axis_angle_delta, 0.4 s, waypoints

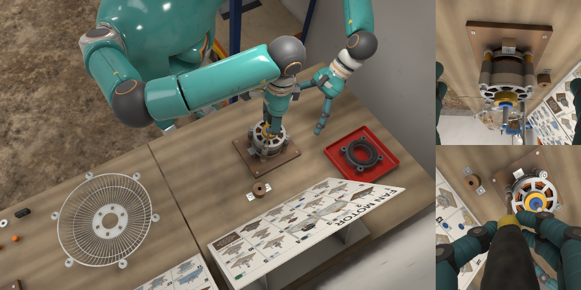R 530 -47 245, 1 1 -100, -74 67 0, 15, tips 0 -17 145, 12 15 146, -12 16 146. L 527 108 134, -13 -56 -82, 97 -24 1, 126, tips 0 75 146, 12 -74 147, -12 -74 147. Base. Camera 762 -419 930, -36 30 -88, 68 73 -3

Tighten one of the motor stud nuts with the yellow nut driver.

right position: 0.0 -0.2 0.0; rotation: 0.01 0.01 -1.00 55.0; gripper: 0.1; thumb: 0.0 2.0 -0.9; index: 0.0 -1.5 -0.6; middle: 0.0 -1.4 -0.6
left position: 0.0 0.0 0.0; rotation: 0.77 -0.64 -0.03 0.6; thumb: 0.0 0.1 0.0; index: 0.0 0.1 0.0; middle: 0.0 0.1 0.0
base: 0.0 0.0 0.0
